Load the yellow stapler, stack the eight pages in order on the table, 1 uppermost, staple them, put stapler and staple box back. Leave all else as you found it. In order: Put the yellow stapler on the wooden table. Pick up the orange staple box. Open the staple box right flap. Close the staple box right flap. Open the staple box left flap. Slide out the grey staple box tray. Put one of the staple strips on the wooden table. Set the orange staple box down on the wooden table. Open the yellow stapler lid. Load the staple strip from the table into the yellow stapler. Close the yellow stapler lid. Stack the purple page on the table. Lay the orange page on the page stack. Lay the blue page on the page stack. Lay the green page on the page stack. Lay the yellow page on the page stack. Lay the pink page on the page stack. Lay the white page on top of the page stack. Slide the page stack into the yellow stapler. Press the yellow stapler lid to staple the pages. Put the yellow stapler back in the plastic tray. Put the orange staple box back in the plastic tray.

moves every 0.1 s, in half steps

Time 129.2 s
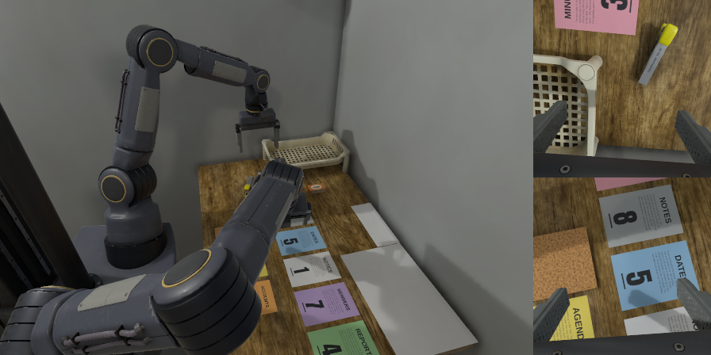C535 R507643400501591542600495508110e481577302 L491634486500600500402500480110e434542442

R555520396466492499500
R553518399468492498500
R555518398468492498500
R555516398468492498500
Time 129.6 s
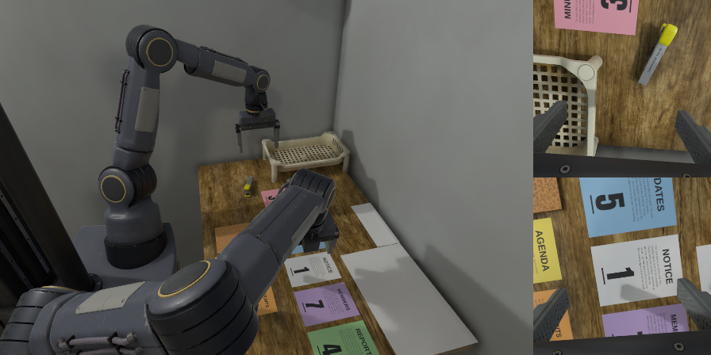C535 R518647380500597523599497515110e481578299 L491634485500600500402500480110e434542442

R554518400468492498500
R550530408470494498500
R539542423475496499500
R523552454
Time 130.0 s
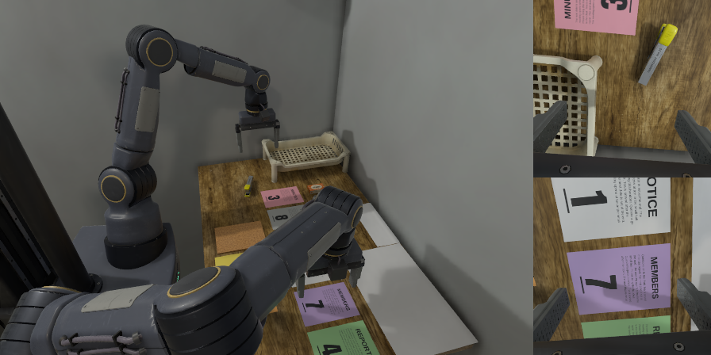C535 R530655360500600501598500520110e482580299 L491634485500600500402500480110e434542442

R507548486496498499500
R499530498
hold
hold
hold
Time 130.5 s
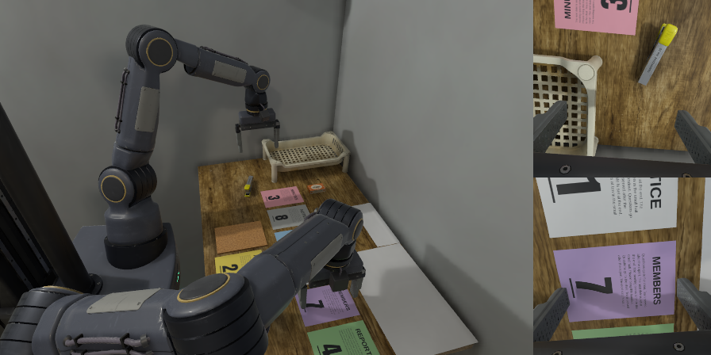C535 R530660359500600500598500521110e483583299 L491634485500600500402500480110e433542442

hold
R498498501
hold
R498498501
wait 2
R498500499
R494508500
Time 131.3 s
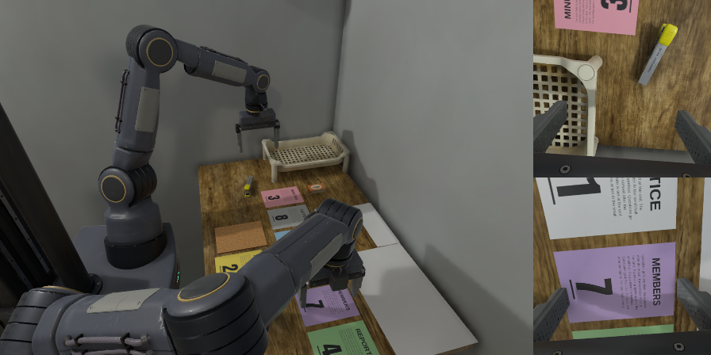C535 R530660359500600500598500521110e483583299 L491634485500600500402500480110e434542442

R491516498
R493518498
R495514497
R498508499
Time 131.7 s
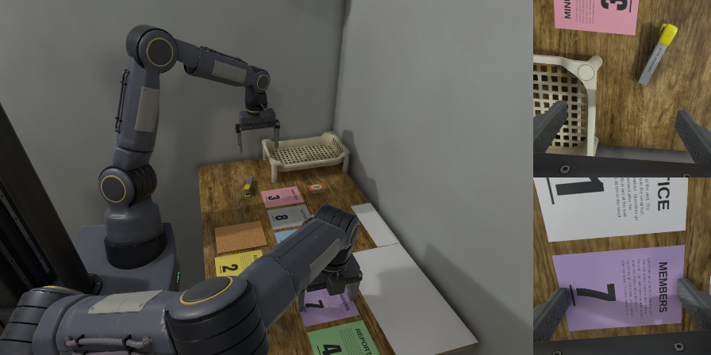C535 R529663359500600500598500521110e484584298 L491634485500600500402500480110e434542442

R498508499
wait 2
R498508499499500498490
R498508499500500500490
R498508499502500499490
hold
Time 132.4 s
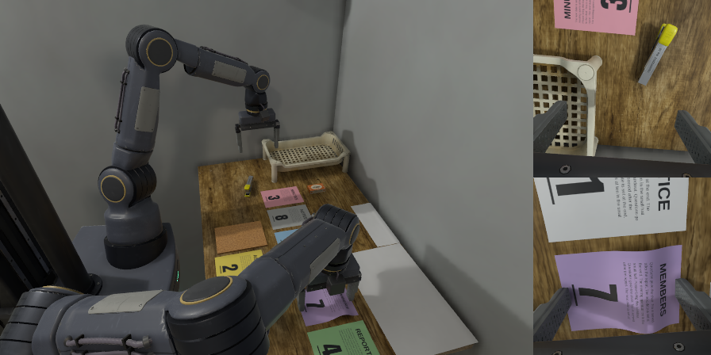C535 R529663359500600500598500521106e484584299 L491634485500600500402500480110e434542442

R499508498499500498490 L499498498
R499508498499500498490
R499508498500500500490
hold
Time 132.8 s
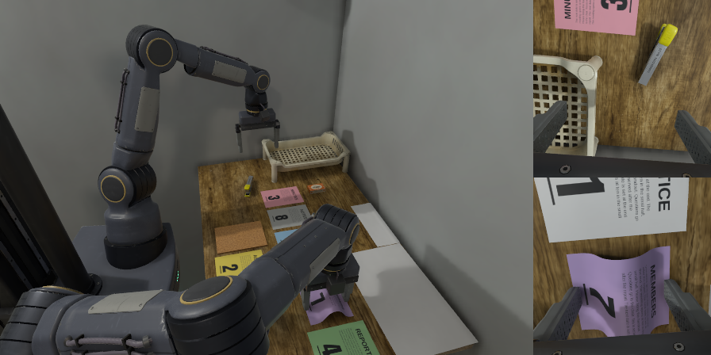C535 R529663359500600500598500521083e484584299 L491634485500600500402500480110e434542442

R498508499499500498497
R497508497499500498490
R499504498
R501498498502500499509
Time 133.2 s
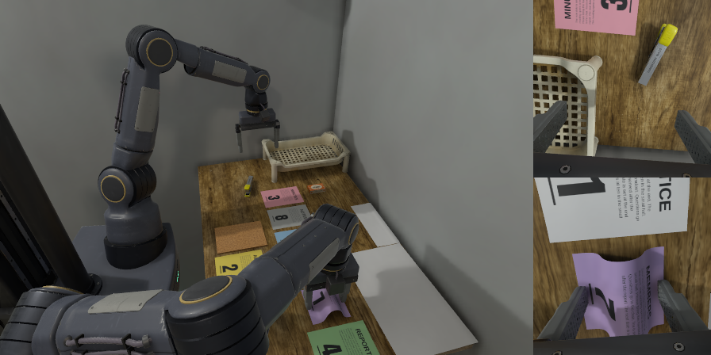C535 R529663359500600500598500521071e484584299 L491634485500600500402500480110e434542442

R499492498
R499488498
R498488499
hold
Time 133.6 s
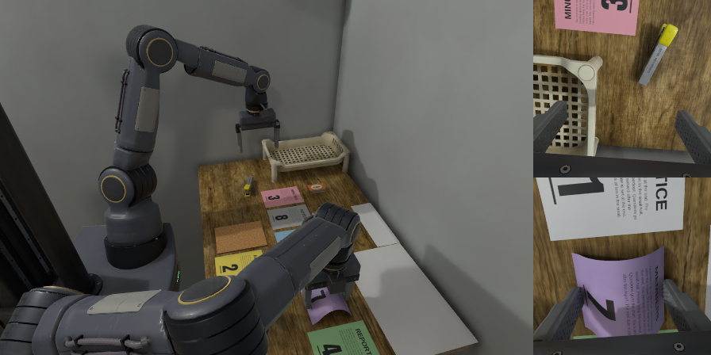C535 R529662359500600500598500521080e483583298 L491634485500600500402500480110e434542442

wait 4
R498498499500500500490
R498498499500500500490
R498500499500500500490
hold
R498500499500500500490
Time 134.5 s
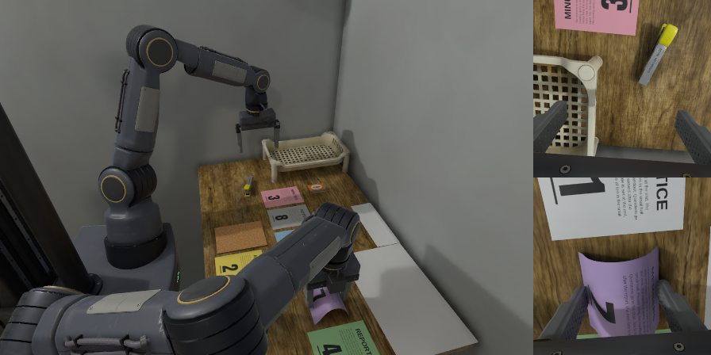C535 R529662359500600500598500521070e483583298 L491634485500600500402500480110e434542442

R498498499500500500490
R498498499499500498490
R500498500499500498490
hold
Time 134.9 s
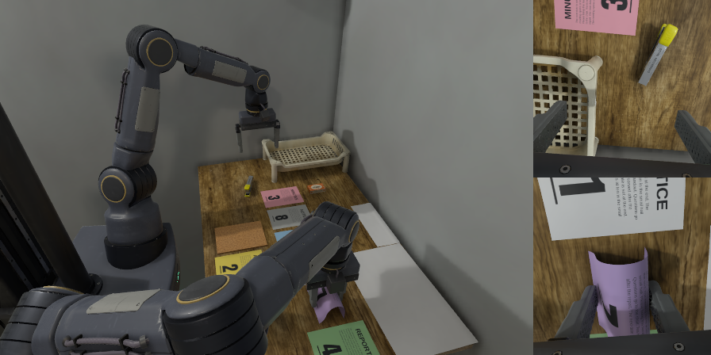C535 R529662359501600500598499521050e483583298 L491634485500600500402500480110e434542442

hold
R498488499
R496468499
R495458514
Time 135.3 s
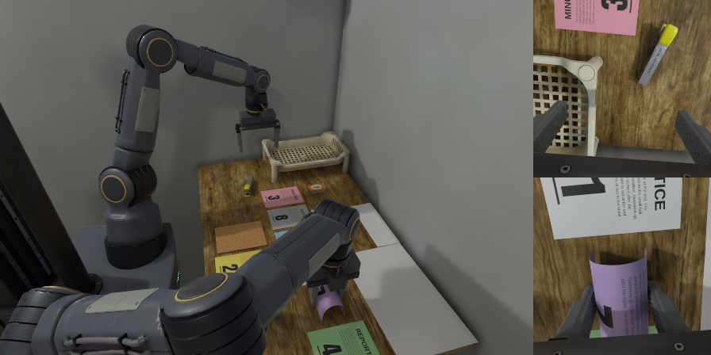C535 R529659359501600500598499521050e483582298 L491634485500600500402500480110e434542442

R491464536
R486478562
R481492584
R480498595
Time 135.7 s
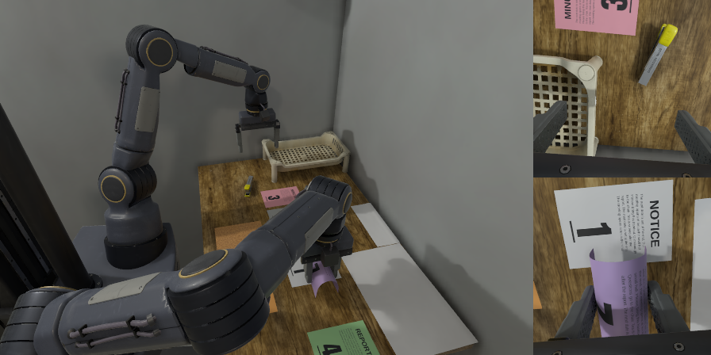C535 R527654369501600500598499521050e484580307 L491634485500600500402500480110e434542442

R479498599
R479498599
R477498599
R479500597
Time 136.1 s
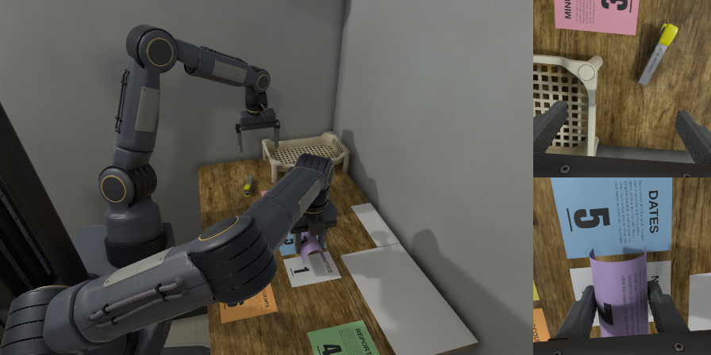C535 R523654391500600500598500521050e486583325 L491634485500600500402500480110e434542442

R479500599
R481498596
R479498599
R478500595
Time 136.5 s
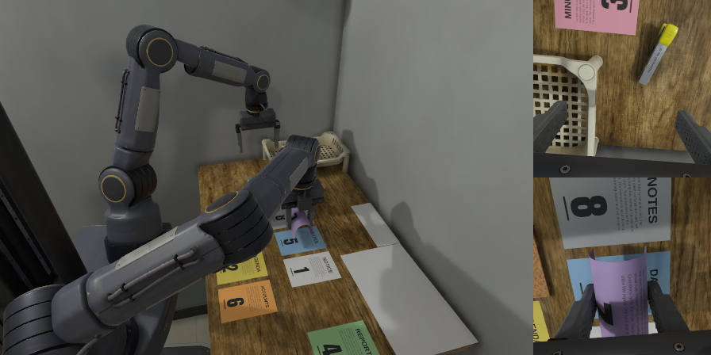C535 R519654413500600500598500521050e485588345 L491634486500600500402500480110e434542442

R480500593
R483506575
R487518553
R493528529
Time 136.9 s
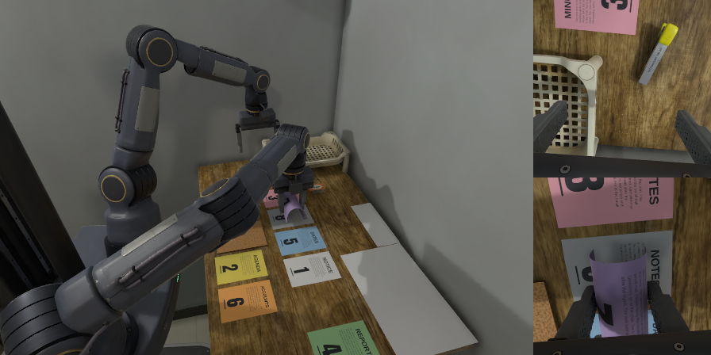C535 R514656432500600500598500521050e479595362 L491634486500600500402500480110e433542442

R498534509
R498528501
R497514497
R497502497
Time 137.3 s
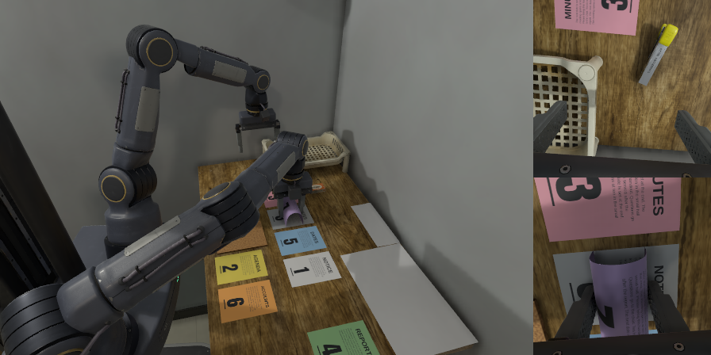C535 R514661434501600500598499521050e479598363 L491634485500600500402500480110e433542442

hold
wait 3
R499498496
hold
hold
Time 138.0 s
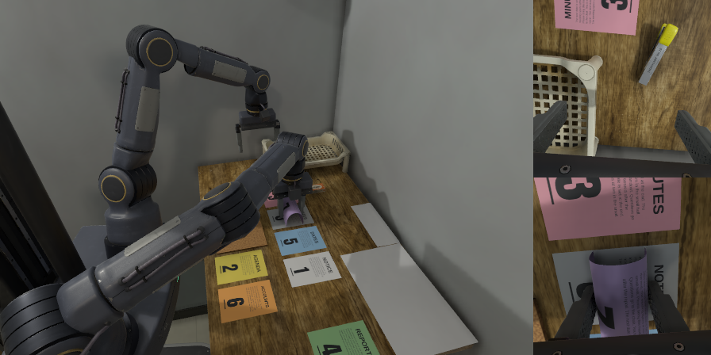C535 R514662434501600500598499521050e480598363 L491634485500600500402500480110e434542442

hold
R495498497501500502540
R493500496501500502540
R493502496500500500540
R495502497500500500540
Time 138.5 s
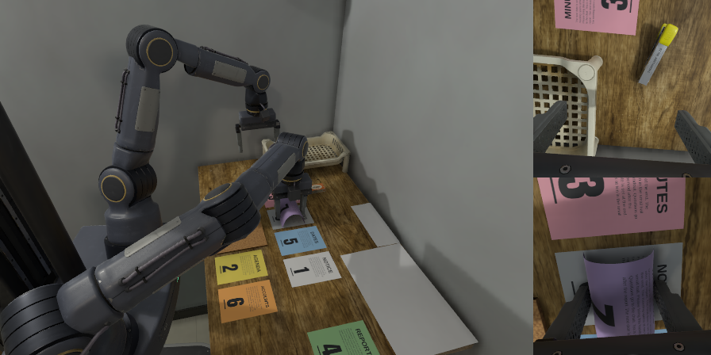C535 R514662433500600500598500521064e480597363 L491634485500600500402500480110e434542442

R498502499500500500539
R498502499
R498502499
hold
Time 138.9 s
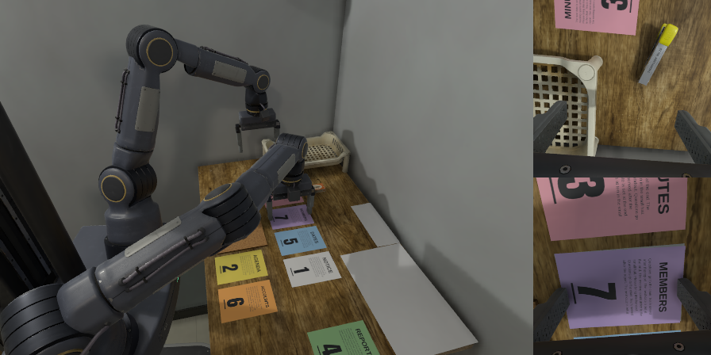C535 R514663433500600500598500521110e480598363 L491634485500600500402500480110e434542442

hold
R499496498
R497488497
R497482497
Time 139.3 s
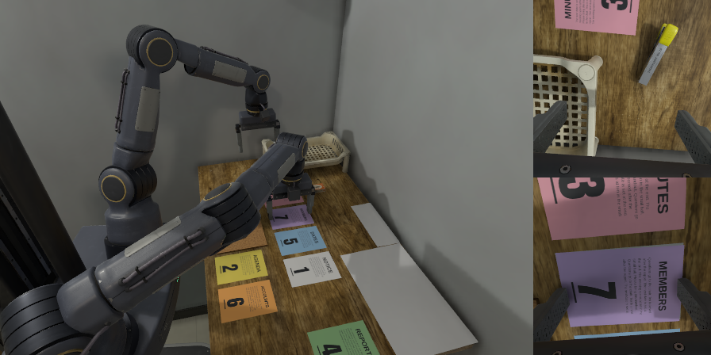C535 R514661433500600500598500521110e480598363 L491634485500600500402500480110e434542442

R498484499
hold
hold
hold
R494480485
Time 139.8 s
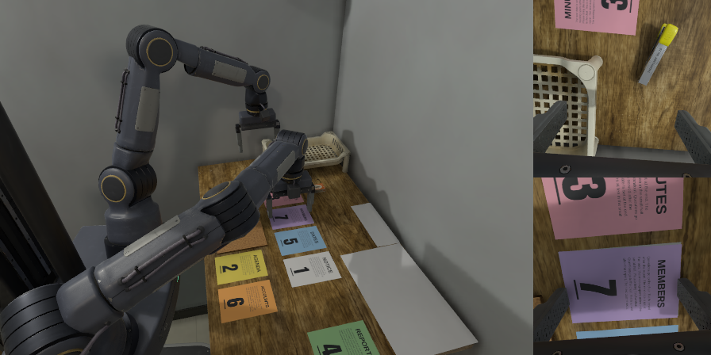C535 R514660433500600500598500521110e479597363 L491634485500600500402500480110e434542442

R487462468
R475468438
R464486412
R458496398
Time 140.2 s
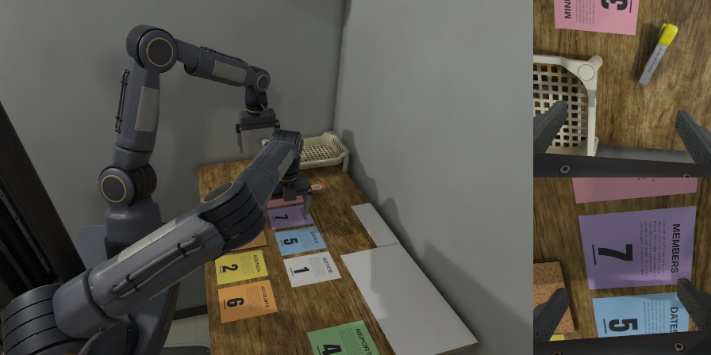C535 R509655422500600500598500521110e483587348 L491634485500600500402500480110e434542442

R455498396e506450393
R455500396
R457500396
R458500398
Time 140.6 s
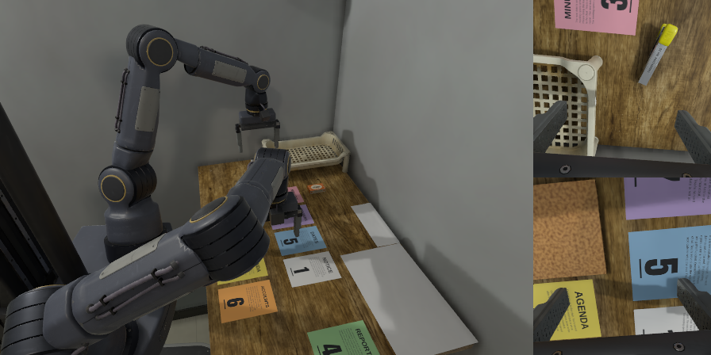C535 R501655402500600500598500521110e483577325 L491634485500600500402500480110e434542442

R455498396
R456498398
R458500398
R458500398
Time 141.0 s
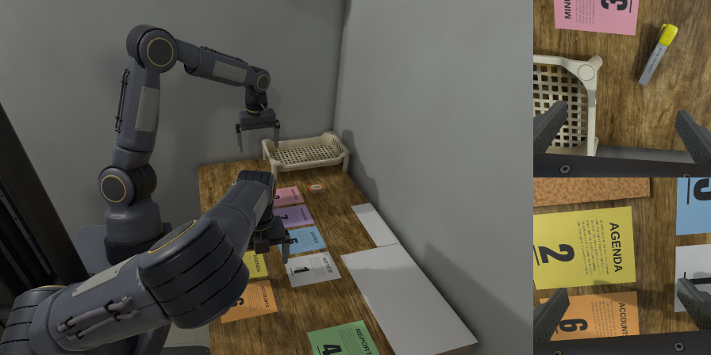C535 R491655377500600500598500521110e477570305 L491634485500600500402500480110e434542442

R460504405
R472520435
R484532465
R494524485
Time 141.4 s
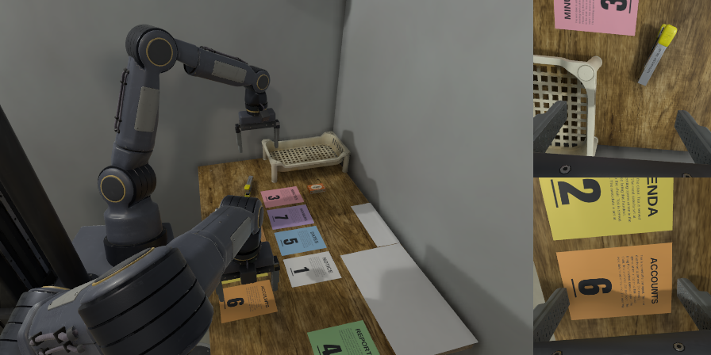C535 R485658363500600500598500521110e471567293 L491634485500600500402500480110e434542442

R496508495
hold
hold
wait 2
R500500500
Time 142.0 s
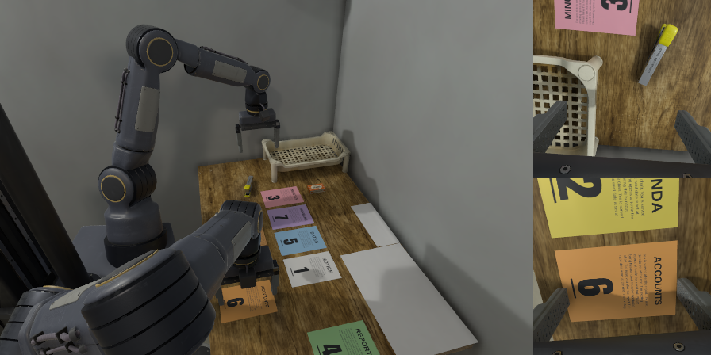C535 R485660362500600500598500521110e471567293 L491634485500600500402500480110e434542442

hold
hold
hold
R494508500
R492516500
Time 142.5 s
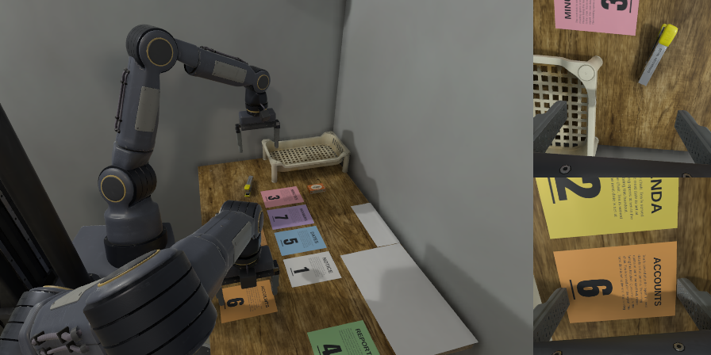C535 R485661362500600500598500521110e471567294 L491634485500600500402500480110e434542442

R494516500
R496512499
R498510499
R498508499
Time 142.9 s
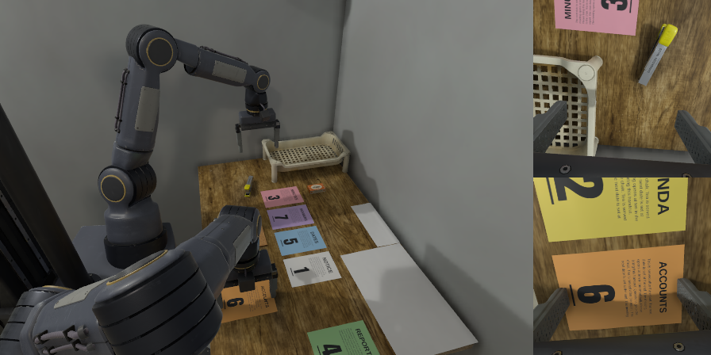C535 R484663362500600500598500521110e473568294 L491634485500600500402500480110e434542442

hold
hold
R498510499502500499490
R498510499502500499490
R498510499500500500490
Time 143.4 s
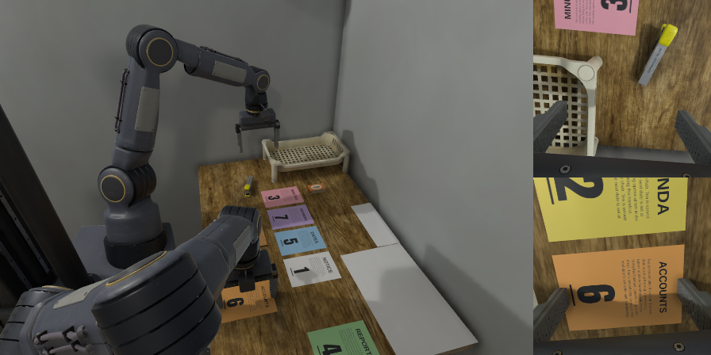C535 R484663362500600500598500521105e472568294 L491634485500600500402500480110e434542442

R498510499499500498490
R497510497500500500490
R499510498500500500490
R497510497500502500490
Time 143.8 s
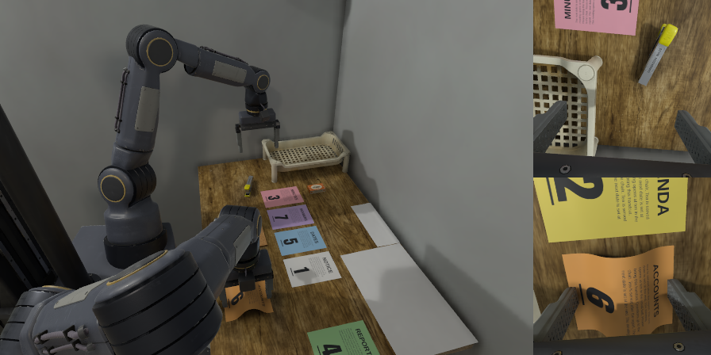C535 R484663362500600500598500521090e473568294 L491634485500600500402500480110e434542442

hold
R497510497500500500497
hold
R499506496
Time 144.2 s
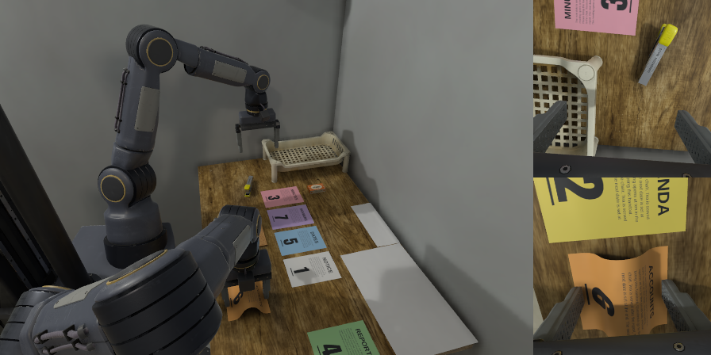C535 R484663362500600500598500520079e473568294 L491634485500600500402500480110e434542442

R499498496
R497492497
R498488499
R498490499
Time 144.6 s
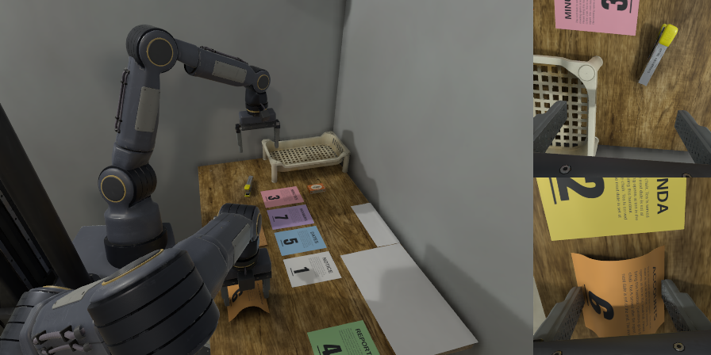C535 R484662362500600500598500520078e472568294 L491634485500600500402500480110e434542442

hold
hold
hold
R498500501502500499490
R498500501502500499490
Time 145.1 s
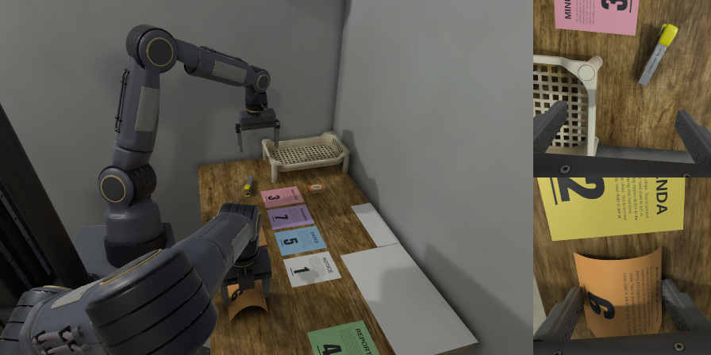C535 R484662362500600501598500520078e471567294 L491634485500600500402500480110e434542442

R499498498499500498490
hold
R498500499500500500500
R498500499500500500490
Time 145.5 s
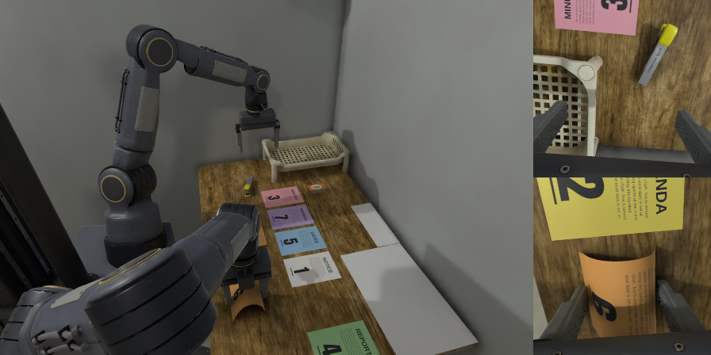C535 R484662362500600500598500520068e471567294 L491634485500600500402500480110e434542442

R498500499500500500490
R498498499500500500490
R498498499500500500490
R499498498500500500490
hold
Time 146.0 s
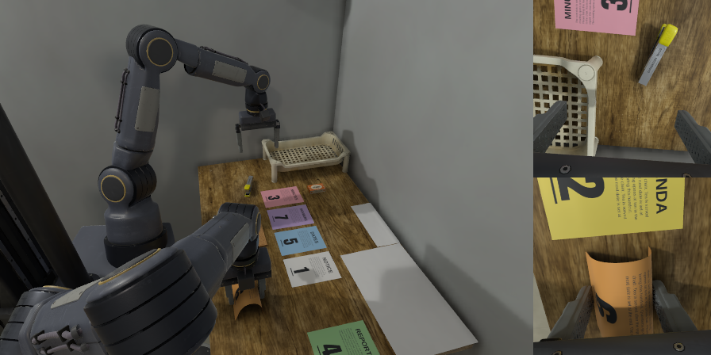C535 R484662362500600500598500520054e471567294 L491634485500600500402500480110e434542442

R498500501
hold
R498500499500500500503
R498488499
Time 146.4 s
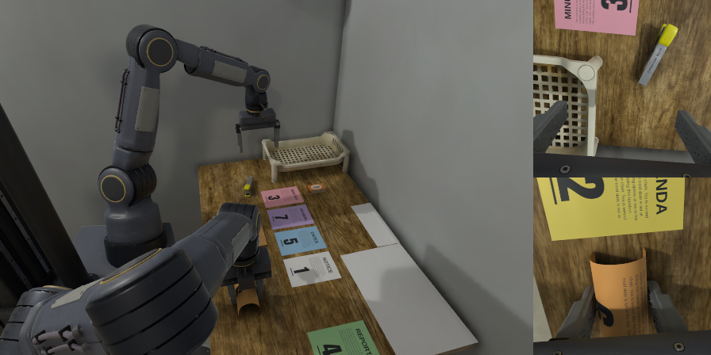C535 R484662362500600500598500520048e471567294 L491634485500600500402500480110e434542442

R498468501
R504460514
R513466534
R524478558
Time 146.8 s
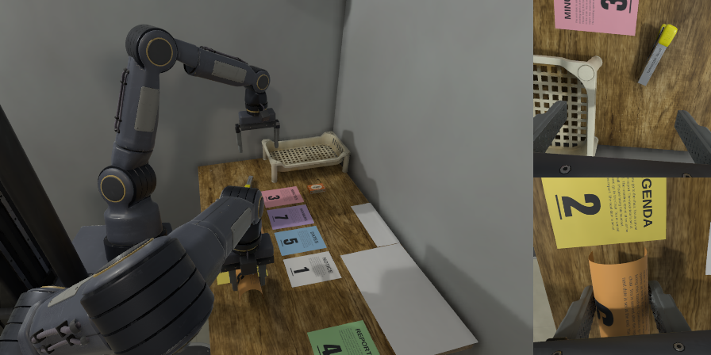C535 R486655366500600500598500520051e471565296 L491634485500600500402500480110e434542442

R532490578
R537498590
R538500595
R538500593
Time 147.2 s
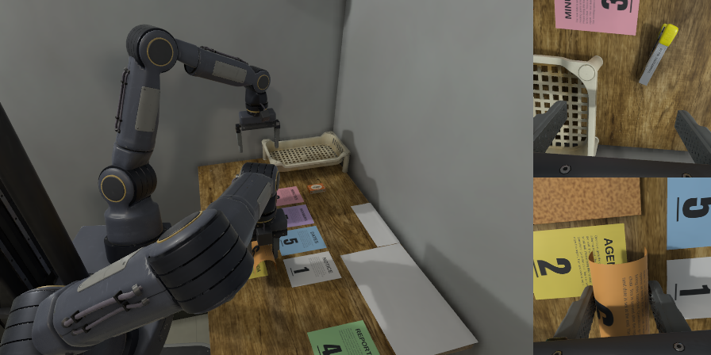C535 R495654387499600500598501520051e479571312 L491634485500600500402500480110e434542442

R538498593
R537498591
R538498593
R537500591
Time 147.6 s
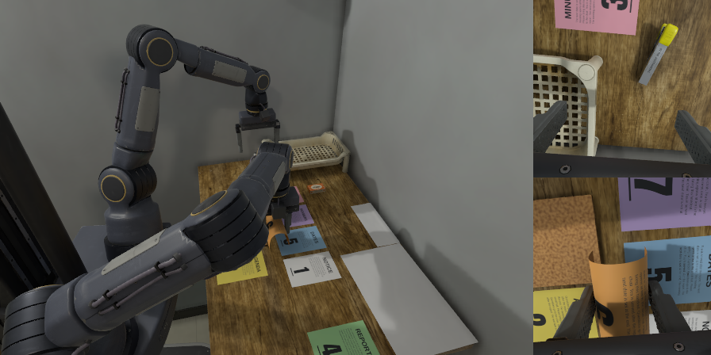C535 R502654406499600500598501520051e483579331 L491634485500600500402500480110e434542442

R537498591
R537498591
R536500588
R530508573
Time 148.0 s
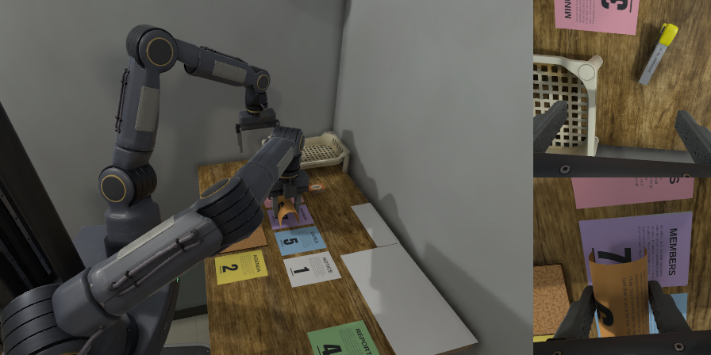C535 R510654426499600500598501520051e482588353 L491634486500600500402500480110e434542442

R522518552
R514526527
R505534509
R500528500
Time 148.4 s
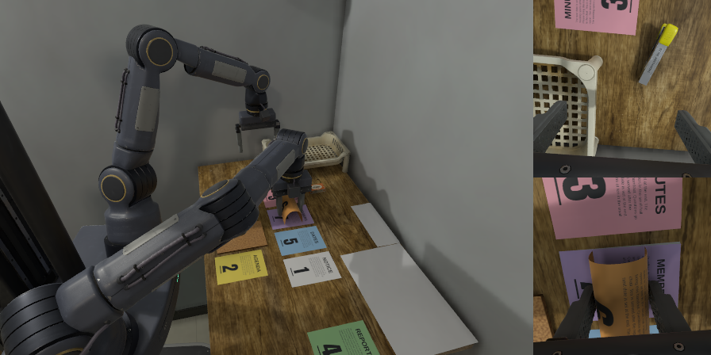C535 R514661433500600500598500520051e479596363 L491634485500600500402500480110e434542442

R499512498
hold
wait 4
R497498497
hold
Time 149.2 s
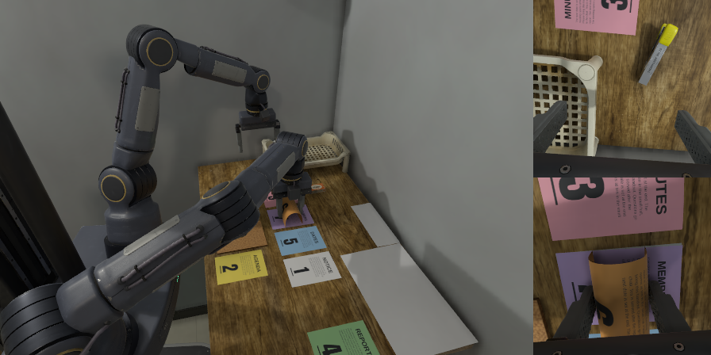C535 R514661434500600500598500520051e479597363 L491634485500600500402500480110e434542442

hold
hold
R497498497500498500540
R497500497500498500540
R497502497500500500540
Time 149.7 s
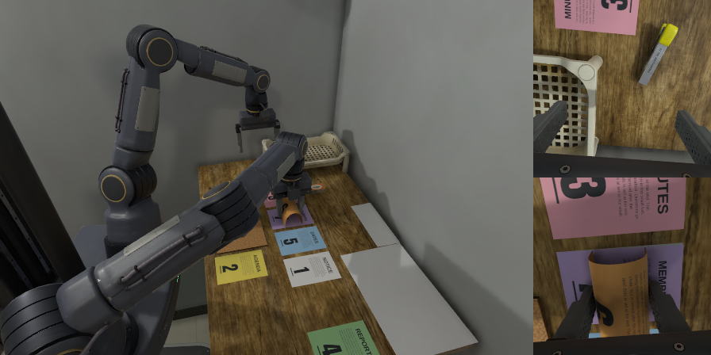C535 R514661433500600500598500521051e480597363 L491634485500600500402500480110e434542442

R498502499500500500540
R499502498500500500540
R498502499502500499540
R497502497502500499530
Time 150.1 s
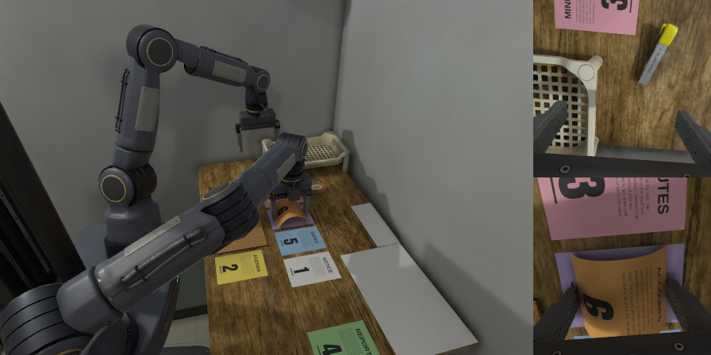C535 R514662433500600500598500521087e480597363 L491634486500600500402500480110e434542442

hold
hold
R498496499
R498488499
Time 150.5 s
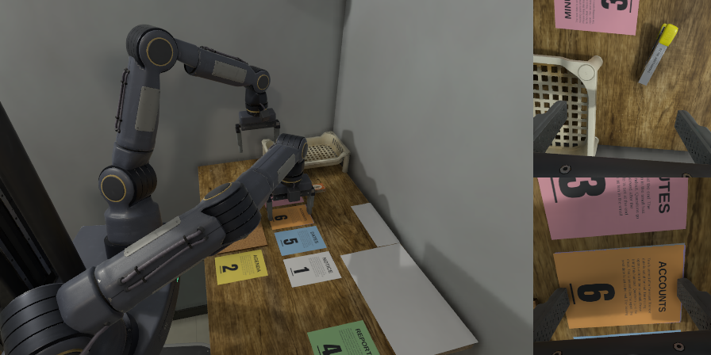C535 R514663433500600501598500521110e480597362 L491634485500600500402500480110e434542442

R498480499
hold
hold
R499498496
